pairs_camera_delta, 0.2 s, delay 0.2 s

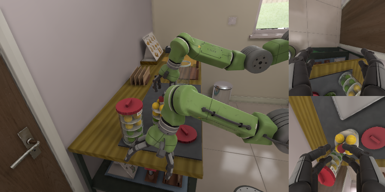R 88 -27 817, -25 71 65, 79 54 -28, 28, tips 19 -22 146, 18 22 146, -18 22 147, -18 -22 147. L 14 223 536, -34 84 41, -92 -39 4, 125, tips 19 71 147, 18 -71 147, -18 -70 147, -18 70 147. Base. Camera 632, -8 -86 -50

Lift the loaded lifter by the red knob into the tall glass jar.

R: position x=-1 y=+5 z=+1 rotation rx=+0.7 ry=-1.7 rz=-0.4 grip=+1 index index_x=+0 index_y=+0 index_z=-1 middle middle_x=+0 middle_y=+0 middle_z=+0 ring ring_x=+0 ring_y=+0 ring_z=+0 | L: position x=+0 y=-1 z=+1 grip=-1 thumb thumb_x=+0 thumb_y=-1 thumb_z=+0 index index_x=+0 index_y=+0 index_z=+0 middle middle_x=+0 middle_y=+0 middle_z=+0 ring ring_x=+0 ring_y=+0 ring_z=+0 | base forward=+0 left=+0 turn_left=+0.0
